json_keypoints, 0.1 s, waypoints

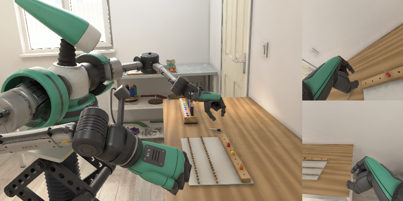R 512 -387 211, 2 60 -80, 100 -3 -1, 13, tips 15 27 124, 15 67 126, 6 44 74, -10 41 66, -21 39 60. L 606 232 125, 28 21 -94, -85 -39 -34, 14, tips 15 -27 125, 15 -67 126, 7 -44 75, -10 -40 66, -21 -39 60. Base. Camera 603 -880 522, -24 93 -28, 97 24 -5
{"right": {"points": [510.7, -459.7, 306.8, 495.8, -386.9, 211.2, 529.2, -387.9, 211.0], "thumb": [15.3, 26.9, 124.3], "index": [15.4, 66.7, 125.6], "middle": [6.5, 43.8, 74.0], "ring": [-9.7, 40.5, 65.7], "little": [-21.3, 39.1, 59.5]}, "left": {"points": [572.4, 207.0, 237.9, 591.8, 225.4, 119.7, 620.5, 238.6, 131.2], "thumb": [15.1, -26.8, 124.5], "index": [15.0, -66.8, 125.5], "middle": [6.6, -43.9, 74.5], "ring": [-9.9, -40.1, 66.0], "little": [-21.1, -39.2, 59.8]}, "base": [0.0, 0.0, 0.000]}

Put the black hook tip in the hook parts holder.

{"right": {"points": [511.2, -459.4, 306.5, 495.7, -387.0, 210.6, 529.2, -388.2, 210.1], "thumb": [15.2, 27.0, 124.3], "index": [14.8, 66.2, 125.3], "middle": [6.4, 43.8, 73.0], "ring": [-9.8, 40.6, 65.6], "little": [-21.1, 39.1, 59.6]}, "left": {"points": [562.8, 258.6, 237.9, 588.8, 259.8, 119.5, 614.4, 279.0, 130.2], "thumb": [15.3, -26.7, 124.5], "index": [14.9, -67.1, 125.5], "middle": [6.5, -43.4, 74.0], "ring": [-10.0, -40.3, 65.4], "little": [-21.6, -39.3, 59.3]}, "base": [0.0, -0.5, 0.000]}
